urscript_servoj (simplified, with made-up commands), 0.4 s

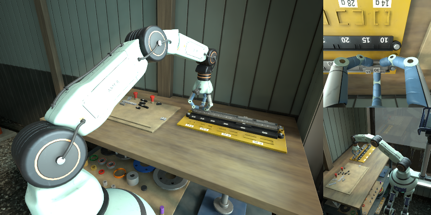R joints 104 55 55 11 73 -78, -182 -646 50, 0 0 -100, 86 -50 0, 21, tips 0 -19 131, 15 7 132, -18 10 132. Torso joints 166. Base. Camera -400 171 414, 43 -81 -40, -88 -47 0
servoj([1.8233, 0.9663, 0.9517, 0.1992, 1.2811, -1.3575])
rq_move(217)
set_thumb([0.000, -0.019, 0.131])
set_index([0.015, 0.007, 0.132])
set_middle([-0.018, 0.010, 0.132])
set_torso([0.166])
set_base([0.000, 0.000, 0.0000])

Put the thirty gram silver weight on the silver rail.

servoj([1.8219, 0.9648, 0.9531, 0.1984, 1.2807, -1.3558])
rq_move(244)
set_thumb([0.000, -0.017, 0.131])
set_index([0.012, 0.007, 0.130])
set_middle([-0.014, 0.008, 0.130])
set_base([-0.097, 0.000, -0.0004])
